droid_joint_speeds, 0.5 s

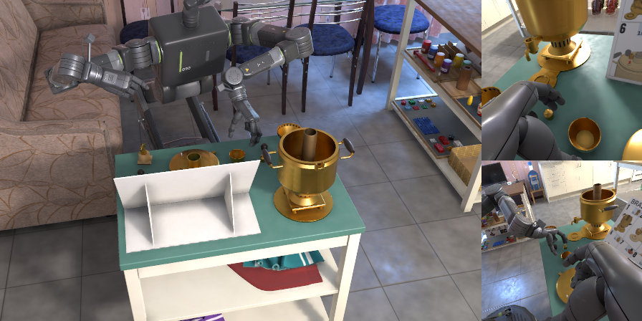R joints 117 75 -66 82 144 -100 3, 419 -346 1046, -47 54 -70, 74 67 3, 58, tips 15 -3 124, 15 96 125, 6 43 74, -10 40 66, -22 39 60. L joints 118 20 -102 111 54 -81 135, 562 -14 807, 21 -36 -91, -87 -49 0, 78, tips 15 0 125, 24 -93 125, 6 -94 126, -10 -40 66, -21 -39 59. Torso joints 116. Base. Camera 1944 -731 1975, -69 36 -63, 46 89 0

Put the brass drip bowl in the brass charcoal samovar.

[0.00, 0.00, 0.00, 0.00, 0.00, 0.00, 0.00, 0.40, 0.000, 0.000, 0.000, 0.000, 0.000, 0.000, 0.000, 0.000, 0.000, 0.000, 0.000, 0.000, 0.000, 0.000, 0.000, -0.05, -0.04, -0.01, -0.06, -0.03, 0.01, 0.01, 0.18, 0.000, 0.000, 0.000, 0.000, 0.000, 0.000, 0.000, 0.000, 0.000, 0.000, 0.000, 0.000, 0.000, 0.000, 0.000, 0.000, 0.000, 0.000, 0.000]
